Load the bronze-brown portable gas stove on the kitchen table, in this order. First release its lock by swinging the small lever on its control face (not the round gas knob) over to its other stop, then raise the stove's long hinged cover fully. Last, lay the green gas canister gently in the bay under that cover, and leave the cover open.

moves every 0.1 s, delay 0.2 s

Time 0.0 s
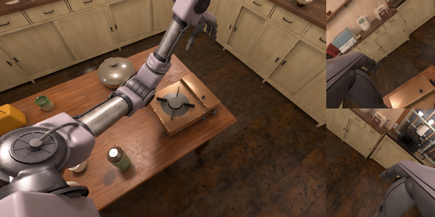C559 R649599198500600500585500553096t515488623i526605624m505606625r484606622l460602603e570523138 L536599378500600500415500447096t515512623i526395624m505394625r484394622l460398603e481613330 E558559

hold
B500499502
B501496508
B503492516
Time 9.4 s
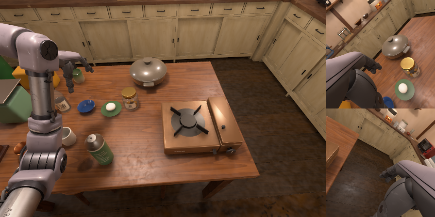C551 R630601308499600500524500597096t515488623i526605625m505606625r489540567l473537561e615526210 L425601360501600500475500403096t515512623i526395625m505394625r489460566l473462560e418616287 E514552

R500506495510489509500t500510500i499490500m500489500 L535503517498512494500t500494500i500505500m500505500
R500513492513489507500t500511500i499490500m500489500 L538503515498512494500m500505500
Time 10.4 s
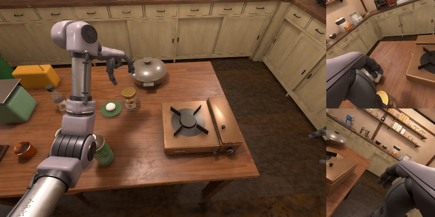C551 R621621298488592537495462592060t515510625i524585626m505585625r489540566l473538559e633564180 L465608370517598487437501423070t515496624i524411626m505411625r489460566l473462560e443608293 E514552

R484512489507502496500t499491500i500503500m500504500r500500501l500500501 L538516495502512496500t500495500i500505500m500505500
R484509490507502496500e496543479 L538516494502511496500t500495500i500505500m500505500
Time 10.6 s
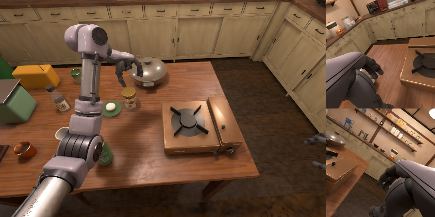C551 R618624296491590543495457590050t515516624i524581625m505581625r489540565l473538559e634572176 L474611370518597486430502429064t515492624i524413626m505414625r489460566l473462560e447609293 E514552

R485507490506503497500t500497500e492551478 L537516494503511496500t500495500i500505500m500505500
R485507490505503497500e488553480 L537516493504512496500t500496500i500505500m500505500
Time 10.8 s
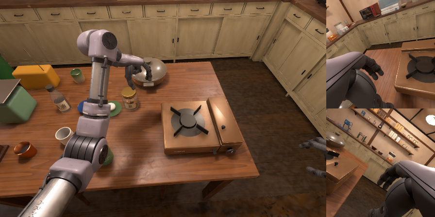C551 R614627294495588548495452588055t515512624i524582626m505583625r489540566l473538560e633581171 L482615369519597486424506436058t515490624i524416625m505417625r489460566l473462560e451610292 E514552

R486504491505503497500e487543484 L537513492505511495500t500496500i500505500m500505500
R487503491505504497500e489531488 L538513491505511495500t500496500i500505500m500505500
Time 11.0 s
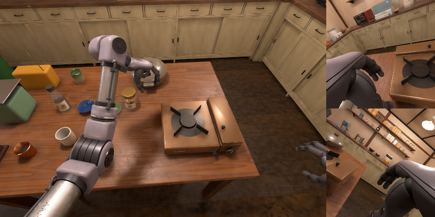C551 R611628292497586552497448586058t515510624i524583625m505584625r489540566l473538560e630592166 L491619367521597486418509443052t515487624i524419625m505420625r489460566l473462560e455611290 E514552

R488503491504504498500e490524490 L538514490506511494500t499496500i500505500m500505500
R490502493503503498500e488524490 L537513491506510494500t499496500i500505500m500505500
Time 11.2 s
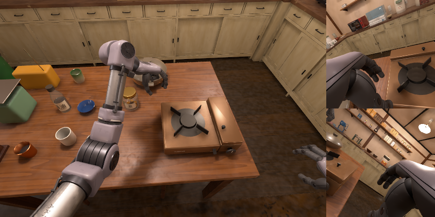C551 R608629290501584555497445584059t515510624i524583625m505584625r489540566l473538560e628600163 L499622365523597488414514451047t516485624i523422626m505423625r489460566l473462560e459613289 E514552

R490501493503503499500e480543491 L536513490506509494500t500496500i499505500m500505500
R487503494503503499500e464564492 L536512489506509493500t500496500i499505500m500505500
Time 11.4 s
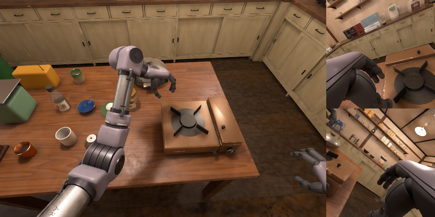C551 R606629288504582557499443582059t515510624i524583625m505584625r489540566l473538560e625605161 L508625363526596490411520459042t515482624i523425626m505426625r489460566l473462560e463615287 E514552

R483507497503501500500e453572499 L536512487507509493500t500496500i499506500m500505500
R482510501503499500500 L535512487507509493500t500496500i499506500m500505500
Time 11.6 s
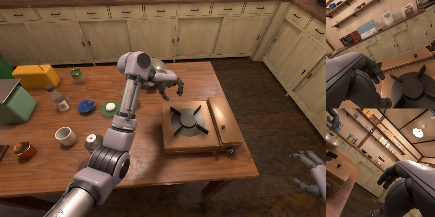C551 R604629287506580559501441581059t515510624i524583625m505584625r489540566l473538560e617619160 L516627361530595493410526466037t515480624i523428626m505429625r489460566l473462560e466617284 E514552

R480513505502496500500 L536512487507508492500t500496500i499506500m500505500
R476517508501494500500 L535514487507507492500t500496500i499506500m500505500
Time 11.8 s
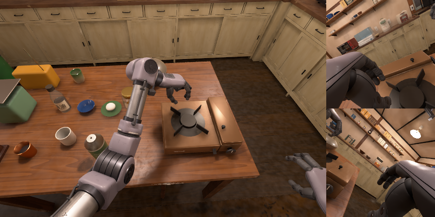C551 R600631286506579561501439579059t515510624i524583625m505584625r489540566l473538560e606634161 L524630358535594496409533474031t515478624i522432626m505432625r489460566l473462560e470619282 E514552

R470518509501492499500 L535517486507507492500t500495500i499506500m500505500
R465517510501490498500 L532519486507506493500t500495500i499506500m500505500
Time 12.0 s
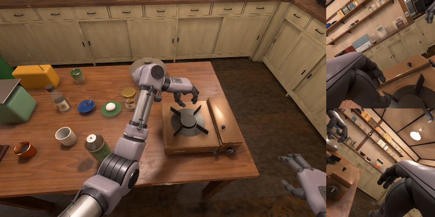C551 R595634288504578562498438578059t515510624i524583625m505584625r489540566l473538560e594645164 L532633356540592498410539481026t515476624i522435626m505435625r489460566l473462560e473621279 E514552

R461515512502488498500 L525521489506504494500t500495500i499506500m500505500
R456514514504487497500 L517521492504503496500t500495500i499506500m500505500
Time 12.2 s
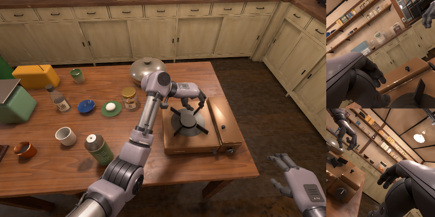C551 R588638290501578563493437578059t515510624i524583625m505584625r489540566l473538560e582653169 L540637353545589501411545488020t515473624i522439626m505438625r489460566l473462560e476622276 E514552

R454513516506486496500 L507516496502501498500t500495500i499506500m500505500
R453512519508486496500 L502508498t500495500i499506500m500505500
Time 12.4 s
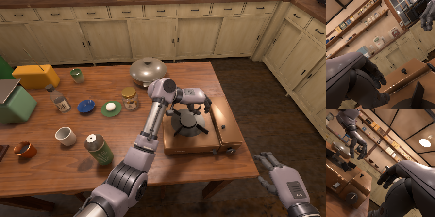C551 R578642293496576565485436575059t515510624i524583625m505584625r489540566l473538560e568659175 L545641351549587503413549493013t515470624i521442626m505441625r489460566l473462560e477624274 E514552

R462513521508488497500 Lt500495500m500505500
R475517520507492499500 Lt500495500i500503499m500505500
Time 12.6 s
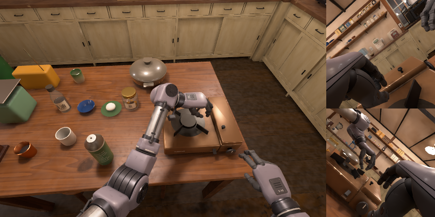C551 R568644297492573568475432569059t515510624i524583625m505584625r489540566l473538560e555661180 L546644350550587504414550494007t515467624i521446626m505444625r489460566l473462560e477625274 E514552

R488516515505496500500 Lt500495500
R496510506 Lt500495500
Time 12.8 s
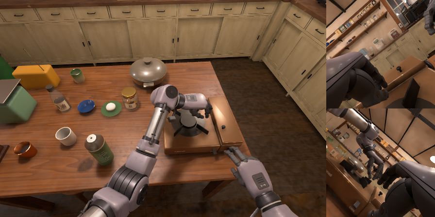C551 R561646301488570571469430564059t515510624i524583625m505584625r489540566l473538560e551662182 L546644350550587504414550494003t515465624i521448626m505446626r489460566l473462560e477625274 E514552

Lt500495500
Lt501491497i500505498m500504498r500500499l500500499
